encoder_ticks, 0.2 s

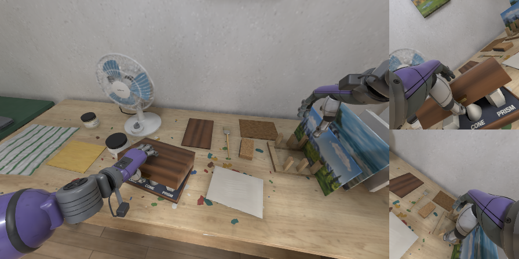R joints 78 81 -53 126 -112 80 -129, 411 -321 459, 0 1 -100, 99 -13 0, 69, tips 15 5 125, 24 89 126, 7 89 126, -10 40 66. L joints 22 67 -49 134 -8 -41 69, 388 162 275, 41 -16 -90, -84 32 -44, 79, tips 15 1 124, 21 -93 126, 4 -93 126, -12 -94 122. Torso joints 528. Base. Head 0 43. Camera 101 0 721, 73 0 -68, 0 -100 0
2934,2974,1444,3484,770,2961,583,69,15,5,125,24,89,126,7,89,126,-10,40,66,2295,2813,1494,3577,1954,1577,2831,79,15,1,124,21,-93,126,4,-93,126,-12,-94,122,528,0,0,2048,2049,2539

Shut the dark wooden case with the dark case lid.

2934,2974,1444,3484,770,2961,583,69,15,5,125,24,89,126,7,89,126,-10,41,65,2207,2802,1531,3558,1813,1622,2910,81,15,2,124,21,-95,126,4,-95,126,-12,-95,122,528,0,0,2048,2049,2539
